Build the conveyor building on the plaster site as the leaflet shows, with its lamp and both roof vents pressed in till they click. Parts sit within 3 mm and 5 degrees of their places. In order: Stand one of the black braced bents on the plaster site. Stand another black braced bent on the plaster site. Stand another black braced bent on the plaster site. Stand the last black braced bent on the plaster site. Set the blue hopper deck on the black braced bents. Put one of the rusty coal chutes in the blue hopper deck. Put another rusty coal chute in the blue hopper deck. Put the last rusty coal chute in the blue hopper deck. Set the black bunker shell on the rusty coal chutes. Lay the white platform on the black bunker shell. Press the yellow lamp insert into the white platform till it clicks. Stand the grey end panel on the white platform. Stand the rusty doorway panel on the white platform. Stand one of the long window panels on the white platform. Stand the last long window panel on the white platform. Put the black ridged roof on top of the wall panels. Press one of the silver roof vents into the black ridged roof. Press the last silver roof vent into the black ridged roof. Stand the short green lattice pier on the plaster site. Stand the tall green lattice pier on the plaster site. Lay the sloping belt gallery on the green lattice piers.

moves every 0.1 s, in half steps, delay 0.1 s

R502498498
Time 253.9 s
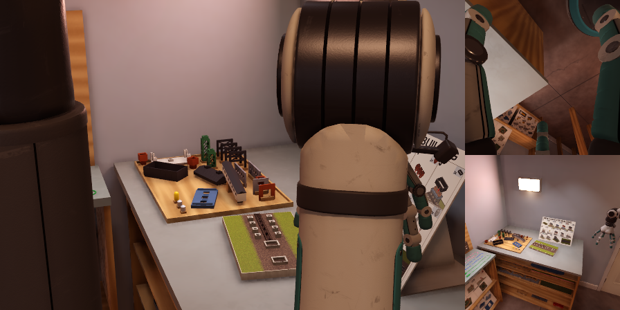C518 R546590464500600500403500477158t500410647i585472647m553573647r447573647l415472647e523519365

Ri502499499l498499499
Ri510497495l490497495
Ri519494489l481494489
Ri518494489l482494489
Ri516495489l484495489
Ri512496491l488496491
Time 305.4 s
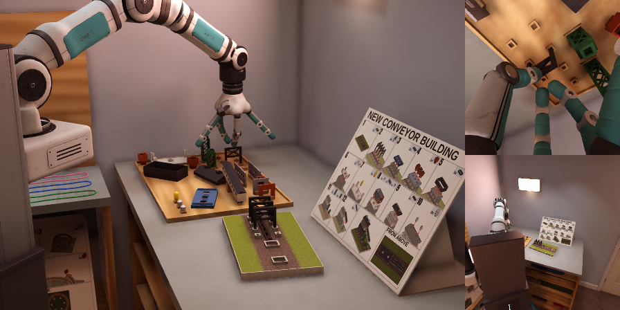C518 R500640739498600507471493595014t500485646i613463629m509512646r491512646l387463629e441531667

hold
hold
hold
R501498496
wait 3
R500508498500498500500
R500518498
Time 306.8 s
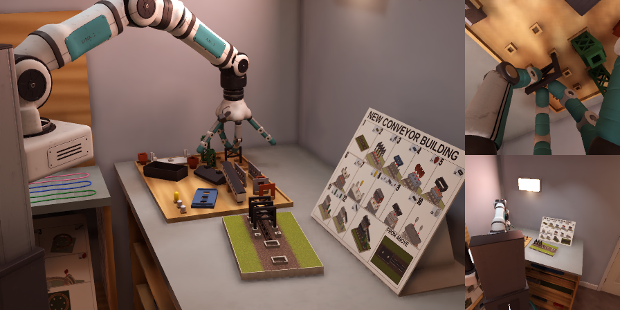C518 R501644739498600507470493595014t500485646i613463629m509512646r491512646l387463629e442533668

hold
Rt500501500m499499500r501499500
Rt500504500m497496500r503496500
hold
Rt500504500m497496500r503496500
Rt500504501m497495500r503496500
Rt500499500m496495500r504495500
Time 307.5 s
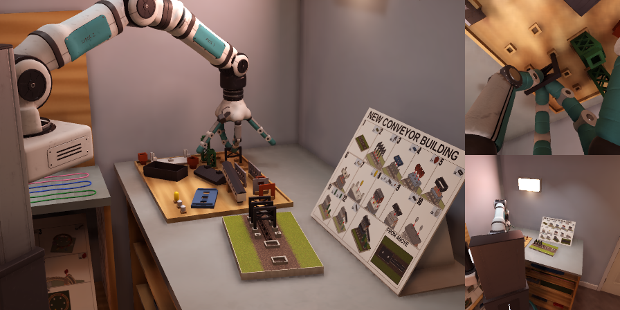C518 R501644739498600507470493595007t500489647i613463629m507509647r493509647l387463629e442533668

Rt500502499m498498498r502498498
Rt500504497i496501503m497497497r503497497l502501502
R500498498i495502505l504501503
R500490498t500506498i494502505m496496498r504496498l504501504
R499482496i494502505l503501503
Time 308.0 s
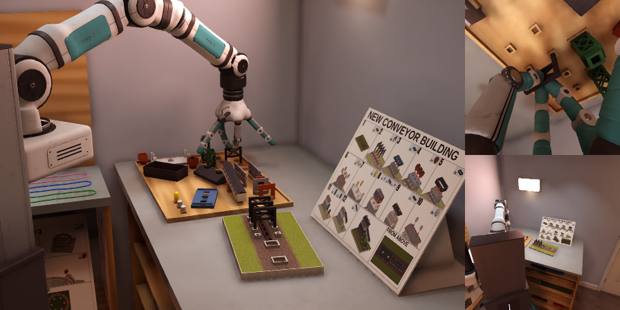C518 R501644739498600507470493595005t500489647i610464632m506508647r493508647l389464631e442533668

R499476496i497501503m496496497l505502504
R500476498i496501503r504496497l503501503
R500484498l501501501
Ri499500501
Ri499501500
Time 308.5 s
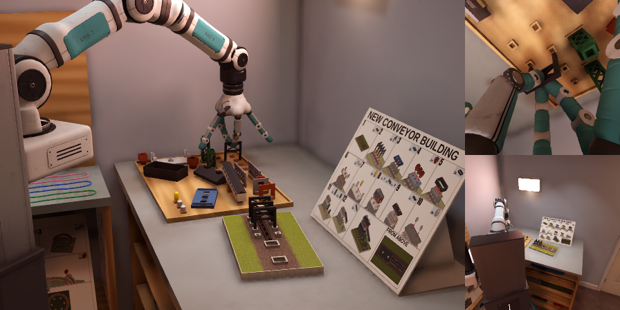C518 R501640739498600507470493595005t500489647i603466637m506508648r493508648l396466637e441531667

R500498498
R499494496t500505497i501500499l499499499
R502476486i499500500
R503456469
R507446440500502500500
